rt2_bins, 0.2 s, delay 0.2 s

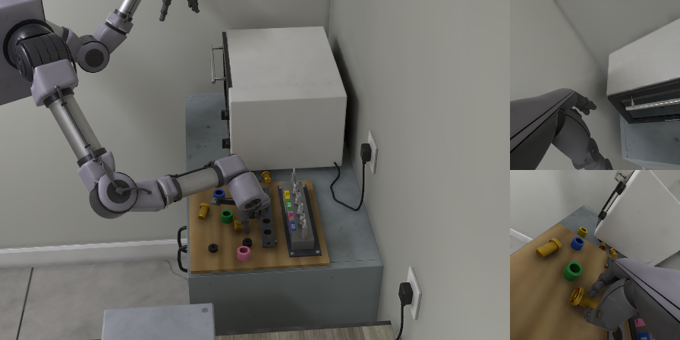R 427 -463 15, 0 0 -100, 69 73 0, 7, tips 15 30 124, 22 60 126, 5 43 72, -11 40 64, -27 38 57. L 617 192 328, 0 0 -100, -100 0 0, 96, tips 15 12 123, 26 -105 124, 5 -106 125, -16 -106 122, -40 -102 103. Base. Camera -442 -1766 1354, 45 66 -59, 82 -57 0

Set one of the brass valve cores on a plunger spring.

0 128 128 137 128 128 128 255 128 128 128 128 128 128 128 128 128 128 128 128 128 128 128 128 128 128 128 128 128 0 128 128 128 128 128 128 128 128 128 128 128 128 128 128 128 128 128 128
